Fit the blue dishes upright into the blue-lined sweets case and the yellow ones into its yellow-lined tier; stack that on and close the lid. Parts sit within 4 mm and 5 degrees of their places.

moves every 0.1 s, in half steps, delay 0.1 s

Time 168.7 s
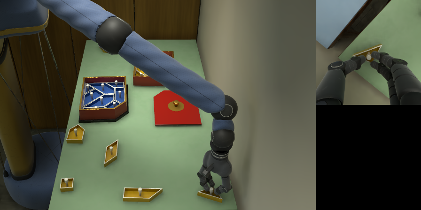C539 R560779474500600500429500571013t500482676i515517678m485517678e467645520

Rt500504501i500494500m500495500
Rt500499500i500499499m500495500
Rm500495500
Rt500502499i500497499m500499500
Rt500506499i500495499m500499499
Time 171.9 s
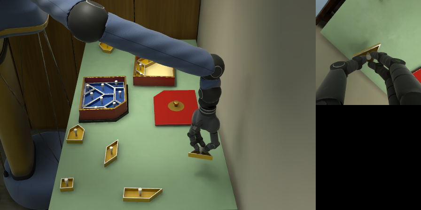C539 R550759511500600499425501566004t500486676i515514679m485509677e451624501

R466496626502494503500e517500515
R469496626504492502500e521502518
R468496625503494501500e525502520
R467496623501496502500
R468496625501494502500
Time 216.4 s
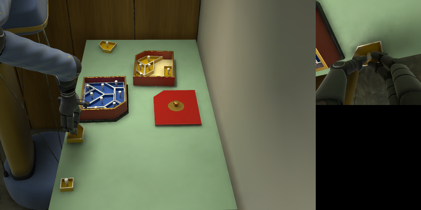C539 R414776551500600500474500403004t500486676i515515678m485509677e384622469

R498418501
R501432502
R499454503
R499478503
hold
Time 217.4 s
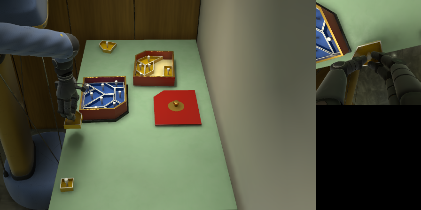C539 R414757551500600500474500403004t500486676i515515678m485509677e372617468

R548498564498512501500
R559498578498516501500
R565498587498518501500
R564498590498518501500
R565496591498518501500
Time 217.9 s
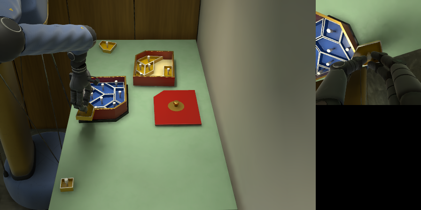C539 R427757568499600500463500407004t500486676i515515678m485509677e402626474

R563496592498518501500e636528561
R566496593498518501500e629520569
R571496597498520501500e625518577
R570498600500520500500e616516585
R572498601500520500500e606514584
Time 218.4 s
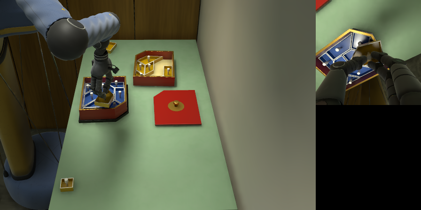C539 R446757593498600499447498415004t500486676i515515678m485509677e441634494

R574494602500520500500e597510590
R574496602498522501500e590510590
R574496602498522501500e582510592
R573498600499520498500e573508593
R573496600499520498500e566506589
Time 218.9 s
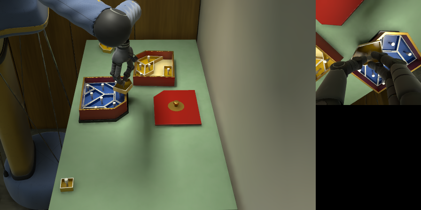C539 R466757620496600499431496427004t500486676i515515678m485509677e469638520

R573496603500520500500e561504592
R573496603500520500500e555506593
R573496603499520498500e559474605
R573498600499522498500e561442615
R575494599499522498500e550454608
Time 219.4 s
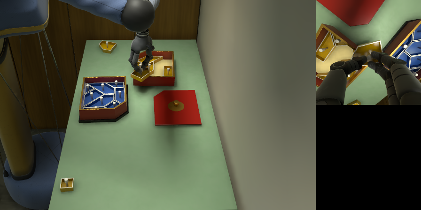C539 R486758648495600498419495442004t500486676i515515678m485509677e487636548

R568496592500518500500e534490590
R547506567500514500500e520508561
R526512538
R510506515501504497500
hold
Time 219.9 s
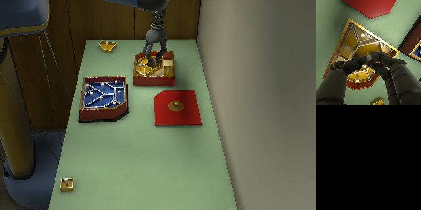C539 R501759668494600498411494454004t500486676i515515678m485509677e495632571

hold
hold
R498500504
R499516503501500497500
R498534501500500496500
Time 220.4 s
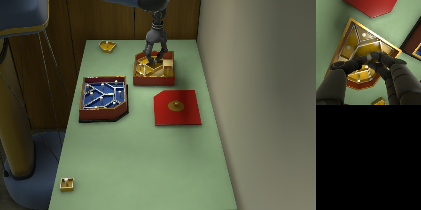C539 R502760668495600498411495455004t500486676i515515678m485509677e495632571

R497544499500502496500
R497542499
R497524499
hold
hold
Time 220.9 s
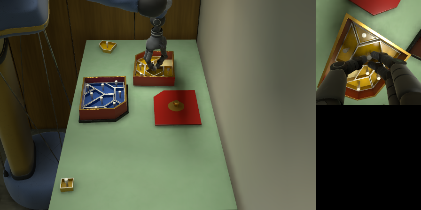C539 R502770668497600498410497456004t500486676i515515678m485509677e495638572

hold
R498498501
R498502501
R498506501
R497510499i500495498
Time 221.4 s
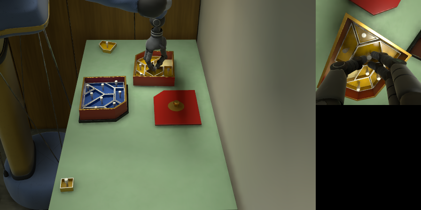C539 R502770668497600498410497456004t500486676i515515678m485509677e495639572

R497516499
R497522499
R498518501
R498510501
R497504499
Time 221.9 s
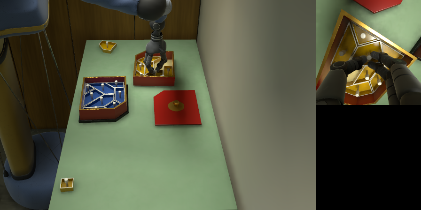C539 R502775668497600498410497456004t500486676i515515678m485509677e495642573

R497502499
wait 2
Rt500502500i500496499
Rt500501500i500499500
Rt500499500i500501500m500501500
Rt500498500i500502500m500503500
Rt500496500i500503500m500504500
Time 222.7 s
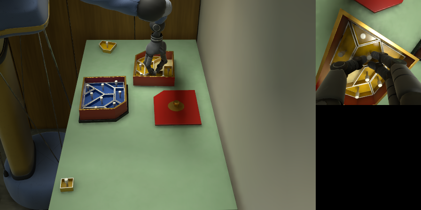C539 R502776667497600498410497456005t500485677i515516678m485509677e494642573

hold
Rm500504501
Ri500499500m500504501
Rm500504501
hold
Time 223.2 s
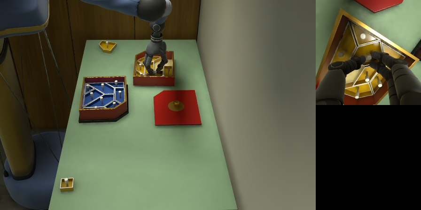C539 R502776667497600498410497456012t500482677i515518679m485515678e494642573

hold
R498490501m500501500
R498476501e502484499
R496446498e502462489
R490422488e499454477
R471438447
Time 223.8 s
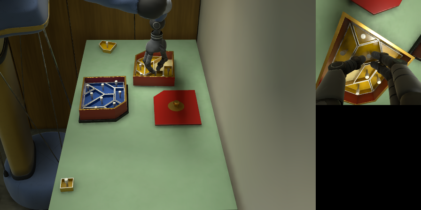C539 R502771667498600498410497456013t500482677i515517678m485517678e495638572

R451468403
R442490378
R439496375
R439500378e440492379
R440500379498498501500e433492384
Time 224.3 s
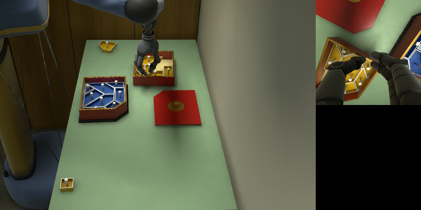C539 R491762642498600499410498456013t500482677i515517678m485517678e486633546

R439498378e423492378
R439498378e413492378
R439500378500500500500e401492378
R440498379e393490383
R440500379e386488388
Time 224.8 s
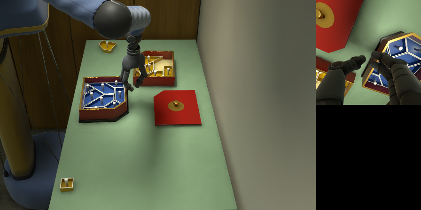C539 R476763609499600499411498455013t500482677i515517678m485517678e464630514

R442498383
R443498384500498500500
R443498384
R443498384
R441498386
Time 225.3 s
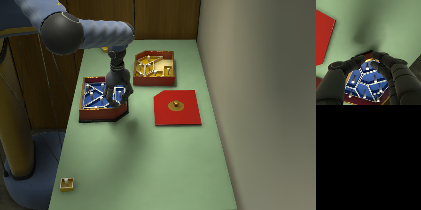C539 R461763577499600499411499454013t500482677i515517678m485517678e431628487

R444498386
R443498384
R442498383e336486455
R443498380501500497500e331484465
R442498378e335484479
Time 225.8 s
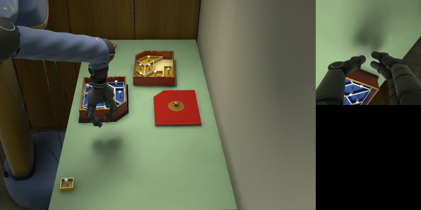C539 R446763545498600499411498454013t500482677i515517678m485517678e390624470

R439498378e350480488
R442498378e360484496
R443498380e375484504
R442498378e385484509
R442498378e399482512
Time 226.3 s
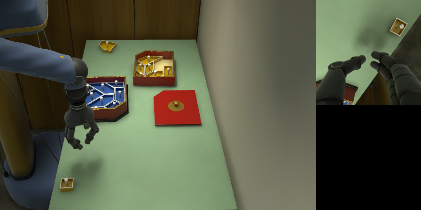C539 R430764511499600500411500454013t500482677i515517678m485517678e350619467

R449498393499500498500e420484513
R461498420e447486510
R477498456e473494506
R491498482
R500498500
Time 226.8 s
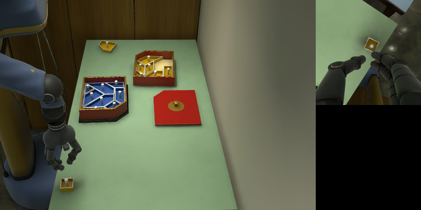C539 R419764486500600500411500454013t500482677i515517678m485517678e331615470

hold
hold
hold
hold
R502498503
hold
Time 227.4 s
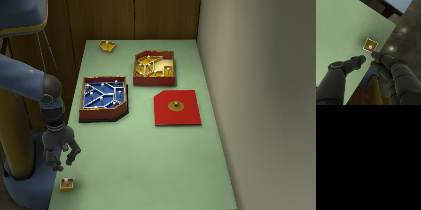C539 R419764486500600500411500454013t500482677i515517678m485517678e330615470

R502498503
hold
hold
R500508493
R500520486500502500500
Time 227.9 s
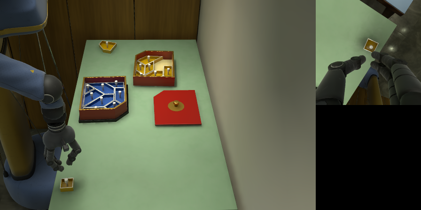C539 R419764486500600500411500454013t500482677i515517678m485517678e331615470

R502538480e523516495
R501552483500502500500e529522493
R501554490e533522493
R500544500
R499528503
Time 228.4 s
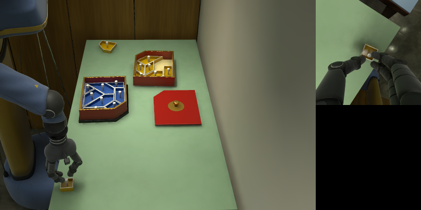C539 R420776482500600500411500455013t500482677i515517678m485517678e337618469

R498512504
R499502503
hold
R498498501
hold
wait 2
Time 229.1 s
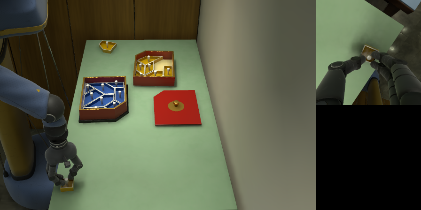C539 R419780482500600500411500455013t500482677i515517678m485517678e340619469

Rt500505500i500494500m500495500
hold
Rt500505500i500494499m500495500
Rt500500499i500499499m500495500
Rm500495500
Rt500503499i500497499m500499500
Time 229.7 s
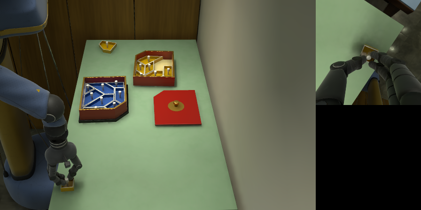C539 R419779482500600500411500455006t500484677i515515679m485511678e340619469

Rt500506499i500495499m500499499
hold
Ri500495498
Ri500494498
hold
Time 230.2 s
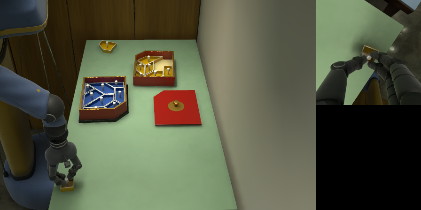C539 R419779482500600500411500455003t500486677i515515679m485509677e340619469

hold
R501494502
R500486500
R498460501e481496503
R499434503e467488507
R498418504
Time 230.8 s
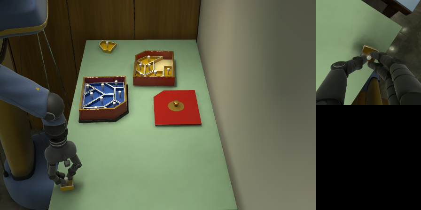C539 R419776482500600500411500455003t500486677i515515679m485509677e337618469

R497416502e465480508
R499434503e475488506
R501456502e488496503
R502476499e500494500
Re506498498
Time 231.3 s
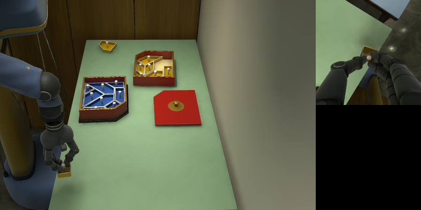C539 R419758482500600500411500455003t500486677i515515679m485509677e327614471

hold
hold
R511496529500496500500
R522496557500490500500
R537498588498482501500e554512487
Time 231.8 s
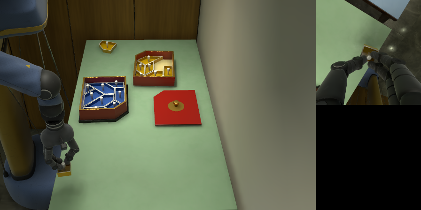C539 R420757483500600500411500454003t500486677i515515679m485509677e329613471

R547498608498478501500e576520485
R553498620500476500500e590520485
R551498622500476500500e603518487
R550498620500478500500e609518492
R551496622500478500500e619520498
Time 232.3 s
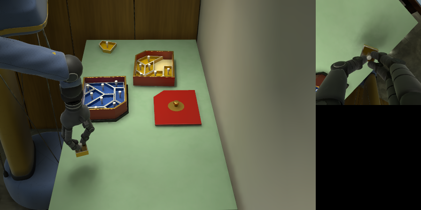C539 R432758511500600499422500438003t500486677i515515679m485509677e349617468

R551496622500476500500
R550496620500476500500
R547498619500476500500
R547496619500476500500
R547496619500476500500
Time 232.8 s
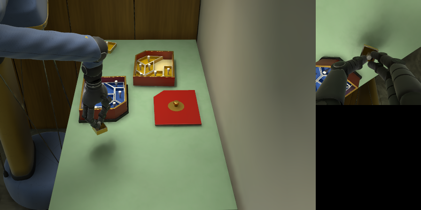C539 R446758543500600498437499422003t500486677i515515679m485509677e386622470

R549496618500476500500
R549496618500478500500e645518557
R547496619500478500500
R550496620500476500500
R547498619500476500500
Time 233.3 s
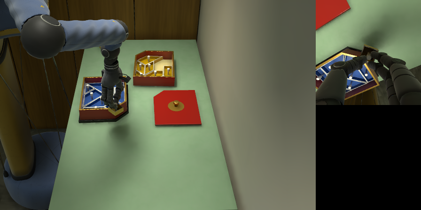C539 R459757575501600498455499411003t500486677i515515679m485509677e427628484

R547498619500476500500e624512592
R547496619500476500500e618508600
R550496620500476500500e608506599
R549496618500476500500
R549496618499478498500
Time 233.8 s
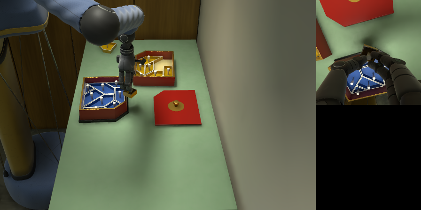C539 R473758607500600497476498403003t500486677i515515679m485509677e461631511

R547496619499478498500
R548496621500476500500e574506609
R547496619500476500500e567498609
R546496618502476499500
R548496616502476499500
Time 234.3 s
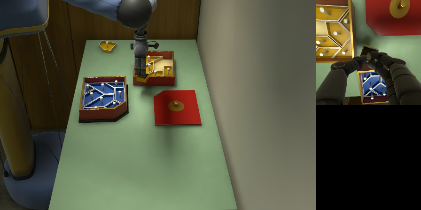C539 R486758639500600497498497400003t500486677i515515679m485509677e484632543

R548498616500478500500
R550496620499478498500
R547498619499476498500
R546498613499478498500e529496612
R532506584502484499500e521480589
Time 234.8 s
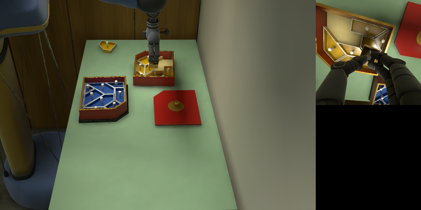C539 R500758671501600496519496402003t500486677i515515679m485509677e496633574

R518510550502490499500e513476561
R506506520e506484527
hold
R497498499
hold
